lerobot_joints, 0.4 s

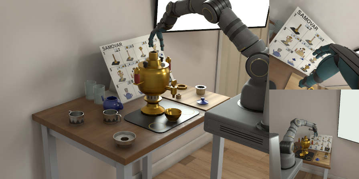R joints -14 41 -40 72 39 41 -21, 642 -104 275, 0 1 -100, 98 -21 0, 72, tips 12 -3 105, 20 82 105, 5 82 105. Torso joints 566. Base. Camera -526 1292 730, 64 -68 -35, -73 -68 -1
{"j1.pos": -13.6, "j2.pos": 41.0, "j3.pos": -40.3, "j4.pos": 72.0, "j5.pos": 39.4, "j6.pos": 40.6, "j7.pos": -20.8, "grip.pos": 89, "thumb_x.pos": 12.5, "thumb_y.pos": -3.1, "thumb_z.pos": 104.6, "index_x.pos": 20.3, "index_y.pos": 81.5, "index_z.pos": 105.1, "middle_x.pos": 5.1, "middle_y.pos": 81.8, "middle_z.pos": 105.5, "t1.pos": 566.3, "forward.pos": 0.0, "left.pos": 0.0, "turn_left.pos": 0.0}

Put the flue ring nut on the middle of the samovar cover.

{"j1.pos": 0.8, "j2.pos": 53.7, "j3.pos": -35.7, "j4.pos": 62.4, "j5.pos": 46.4, "j6.pos": 37.5, "j7.pos": -26.4, "grip.pos": 89, "thumb_x.pos": 12.6, "thumb_y.pos": -2.6, "thumb_z.pos": 104.5, "index_x.pos": 20.2, "index_y.pos": 82.0, "index_z.pos": 105.0, "middle_x.pos": 5.1, "middle_y.pos": 82.0, "middle_z.pos": 105.4, "t1.pos": 566.0, "forward.pos": -0.1, "left.pos": 0.1, "turn_left.pos": 0.0}
